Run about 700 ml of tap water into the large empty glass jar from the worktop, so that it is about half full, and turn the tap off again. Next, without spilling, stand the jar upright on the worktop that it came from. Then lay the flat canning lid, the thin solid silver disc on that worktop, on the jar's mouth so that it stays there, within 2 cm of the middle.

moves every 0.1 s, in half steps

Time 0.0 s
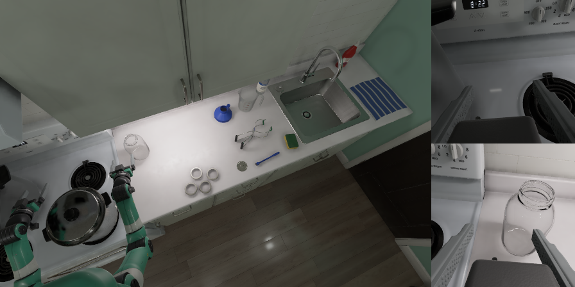C566 R393748340468554578593500538080e435728237 L300748303468554578593500538080e342728200

R500500500500500500460
R503500495500500500460 L502494497502500501500
R505500487502498501460 L502486492503500502500
R511502472502498501470 L505472482508500502500
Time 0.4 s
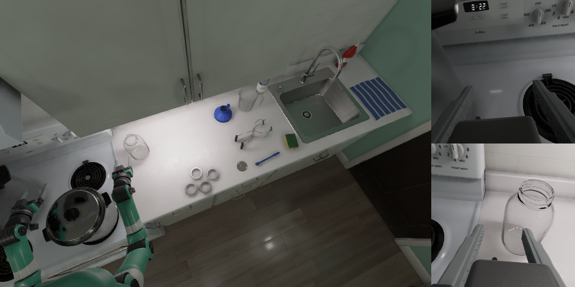C566 R393748339468554578592500538044e435728236 L301746302468553579593500538080e343728199

R519502458503496502500 L509458475513500505500
R527504439503494502500 L513438464518500508500
R535504426505494503500 L519424453522500510500
R540506412507492504500 L526414446526502510500
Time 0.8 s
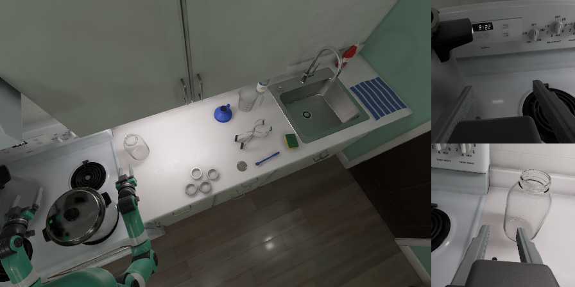C566 R398748327464551578591501541036e440731226 L303734295466541584593500538080e345730192

R545506404509492505500 L534410439526506510500
R547506400509490505500 L542414437525508509500
R545504399509492505500 L547420437523510508500
R544506401507492504500 L546432443519510506500
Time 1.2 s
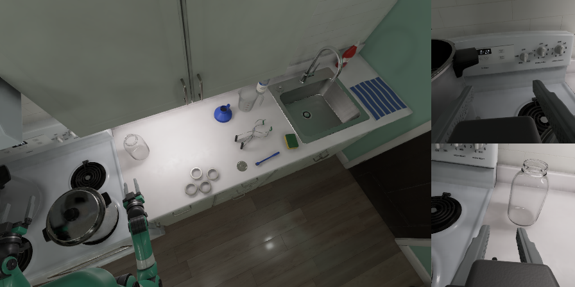C566 R407749308458546579589501547036e447731204 L311719283469526591594500533080e351732179

R542506404508492502500 L542444450515510506500
R537504418508492502500 L534460464511508504500
R532504431505494503500 L525472475507506504500
R524502449503496502500 L515484485
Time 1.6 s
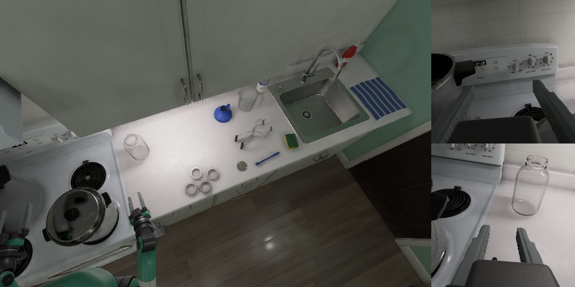C566 R414750293454542578586500550036e446726185 L317711276472520594596500528080e354732171

R516502463503496502500 L506494494502502501500
R509502480 L503498499
hold
R501500498
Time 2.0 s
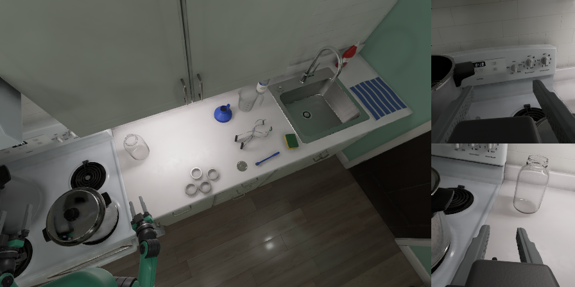C566 R415750289453541578586500552036e442724180 L318711276473519594596500528080e354731170

hold
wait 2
B500498500
B501493500
L500500500 B503486500
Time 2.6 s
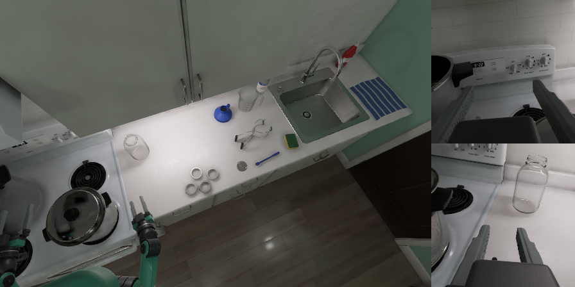C566 R417750290453541578586500552036e443724181 L319711277473519594596500528080e355731171

B504479500
B505472501
B506465501
B508458501
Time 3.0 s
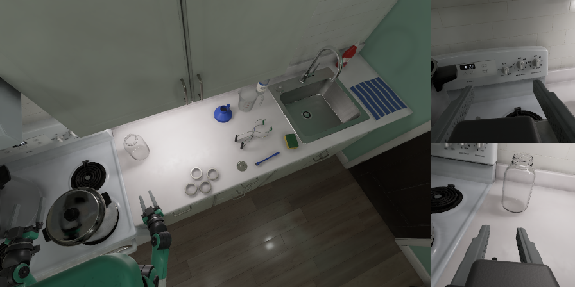C566 R427750297453541578586500552036e453724187 L330711283473519594596500528080e365731177

B509453500
B510448501
B510444501
B511439501
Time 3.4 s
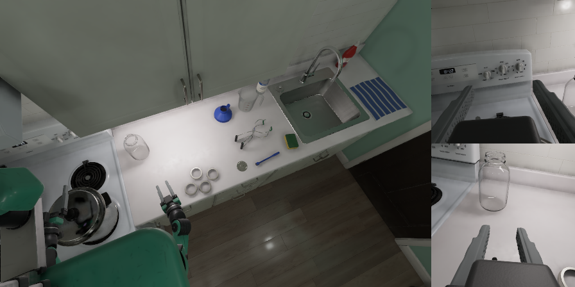C566 R447750310453541578585500552036e472724199 L349711296472519594596500528080e384731189

B512435501
B512432501
B513430501
B513429501
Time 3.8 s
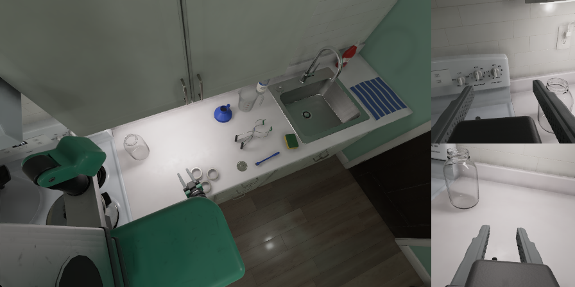C566 R472750326452541578585500552036e496724215 L374711312472519594596500528080e408731204

B513428501
B513428501
B513428501
B513430501
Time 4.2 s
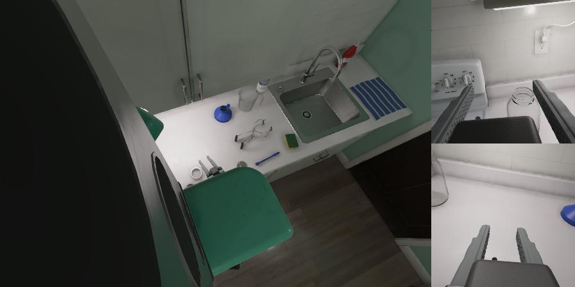C566 R498750343452541578585500552036e523724232 L400711329472519594596500529080e435731221

B513432501
B512434501
B512437501
B511441501
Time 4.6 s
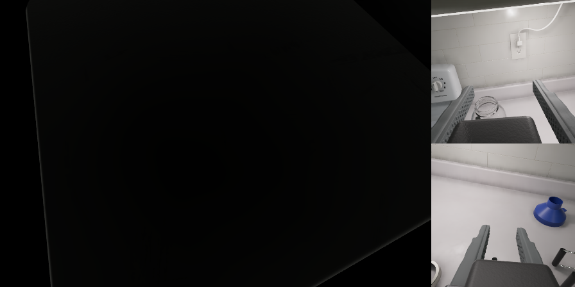C566 R521750359452541578585500553036e547724248 L423711344471519594596500529080e459731237

B510446501
B509451501
B508457501
B507463501
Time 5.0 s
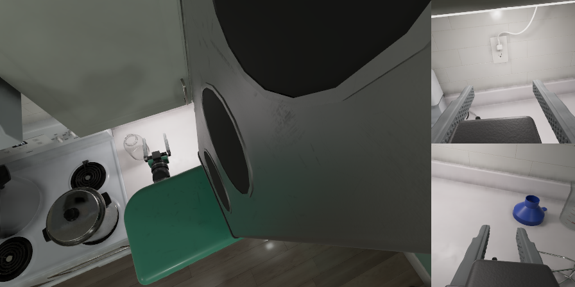C566 R538750370452541577585500553036e565724260 L440711355471519594596500529080e477731249

B505469501
B504476500
B503483500
B502490500
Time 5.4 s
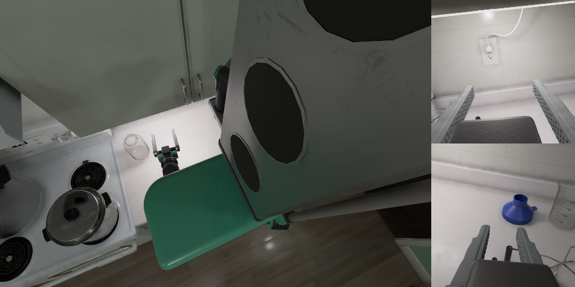C566 R546750375451541577585500553036e574724266 L448711360471519594596500530080e487731255

hold
hold
hold
hold
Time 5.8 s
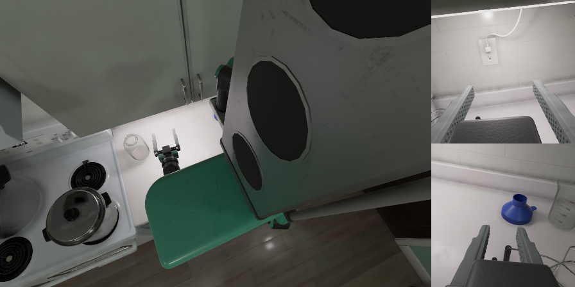C566 R546750376451541577585500553036e575724267 L448711360471519594596500529080e487731255

L490508497498498499500
L478520494
L458536488495496497500
L443550484493492496500
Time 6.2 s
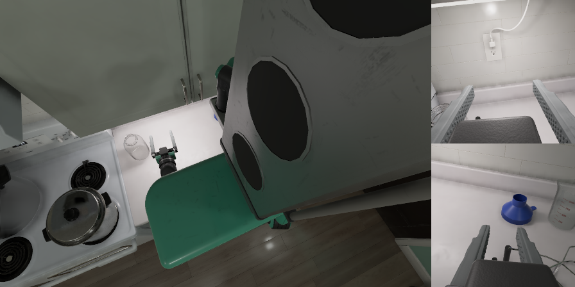C566 R546750376451541577585500553036e575724267 L443715359470521593595500531080e488731255

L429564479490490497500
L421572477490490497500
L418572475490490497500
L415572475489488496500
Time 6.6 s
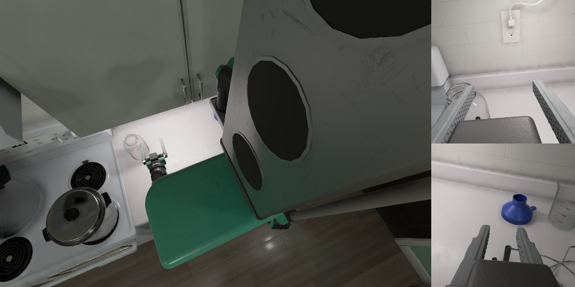C566 R546750376451541577585500553036e575724267 L429728355465527590593500537080e489731256

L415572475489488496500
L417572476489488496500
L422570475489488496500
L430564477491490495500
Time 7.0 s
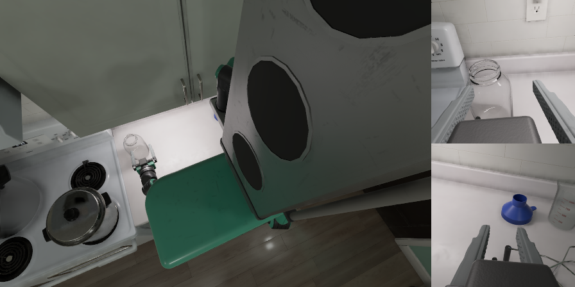C566 R546750376451541577585500553036e575724267 L414741351460534585590500543080e486732260

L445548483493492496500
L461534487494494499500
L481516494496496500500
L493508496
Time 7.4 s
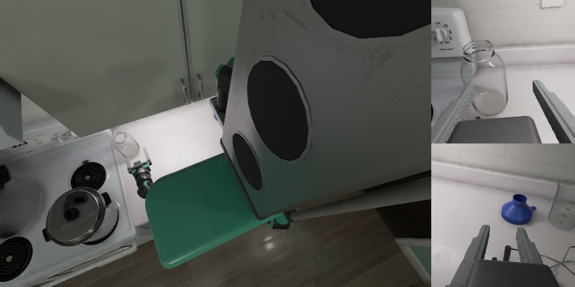C566 R546750376451541577585500553036e575724267 L407747349457537583589500546080e483732263

hold
hold
hold
L487500507
L472500514502498501500
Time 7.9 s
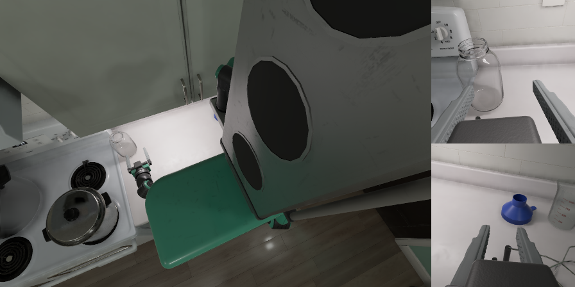C566 R546750375451541577585500553036e575724267 L407747349457537582589500546080e483732263

L445500524505498503500
L427502532507496504500
L414500539507496504500
L414500539505496503500
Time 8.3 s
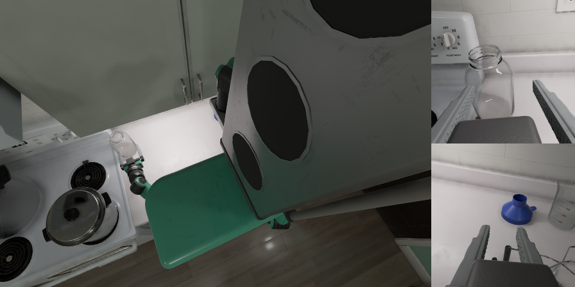C566 R546750376451541577585500553036e575724267 L395748355455533583588500548080e473731269

L431500530503498502500
L450500520503498502500
L474500510
hold
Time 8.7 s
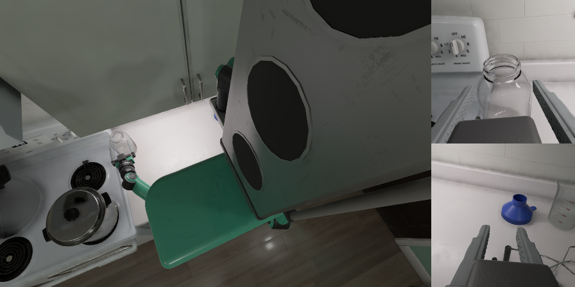C566 R546750376451541577585500553036e575724267 L384747359454531583587500548080e464728275

hold
hold
L498500508503500502500
L493500517507500504500
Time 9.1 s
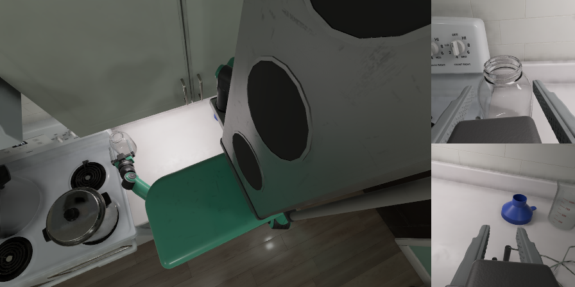C566 R546750376451541577585500553036e575724267 L384747360454529584587500549080e464728275

L483498530510500506500
L478498538512500507500
L473498544510498506500
L473500544507498504500
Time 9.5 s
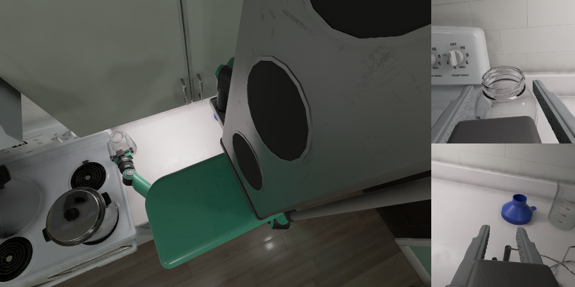C566 R546750376451541577585500553036e575724267 L380747368452522585587500549080e459725279

L476500544
L477502537
L483502530
L489502519
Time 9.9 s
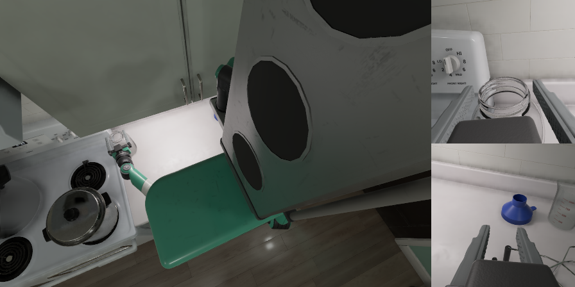C566 R546750376451541577585500553036e575724267 L376747374452521585587500549080e453721285

hold
L498500503
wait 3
L500500500500500500460
L500500500500500500460
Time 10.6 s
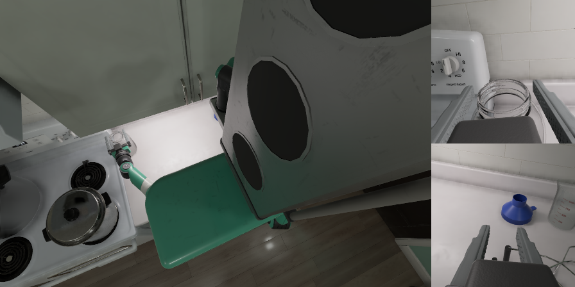C566 R546750376451541577585500553036e575724267 L376747375452521585587500549080e452720286

L500500500500500500460
L500500500500500500460
L500500500500500500460
L500500500500500500490
L500500500500500500490
L500500500500500500490
hold
R503500499 L501492498
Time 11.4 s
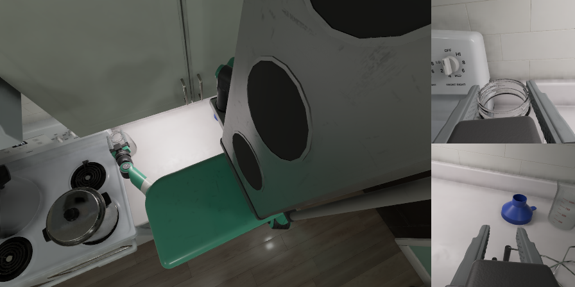C566 R546750376451541577585500553036e575724267 L376747375452521585587500549062e452720286

R507498499500502500500 L502480497
R510498499 L506456490
R507498499500504500500 L508432482
R504498500 L517416466
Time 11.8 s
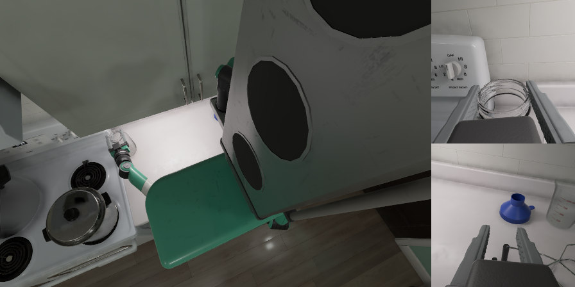C566 R548750375452541578585500552036e574724266 L377742373452522585587500549062e455722284

L528406454
L541410447503502502500
L554420452503504502500
L574444461503508504500
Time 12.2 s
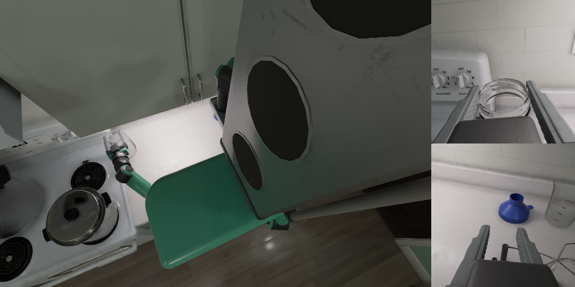C566 R548750375453541578586500551036e574723266 L384727364453523585587499549062e462727277

L594462475504510505500
L611480482503512502500
L617488488503514502500
L621492488503514502500
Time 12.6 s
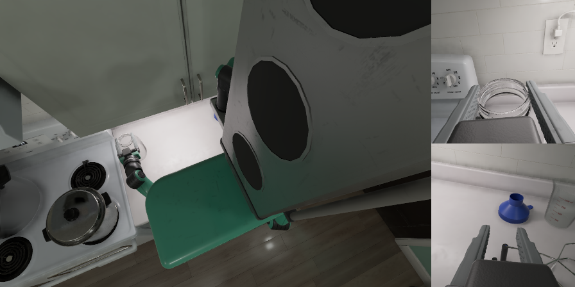C566 R548750375453541578586500551036e574723266 L403723359458522588590500543062e473731270

R500500500 L622492491503514502500
L623492489503514502500
L621492488502516501500
L621494488502516501500
